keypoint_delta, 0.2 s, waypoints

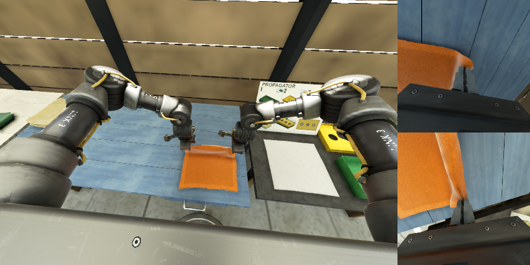R 186 617 375, 2 97 22, 8 -22 97, 4. L -58 617 393, 2 97 22, 7 -23 97, 4. Base. Head 5 52. Camera 1511, 0 79 61, 100 0 0

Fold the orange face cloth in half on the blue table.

R500493487503497520502497510 L499493488499494518499500510 B500500500
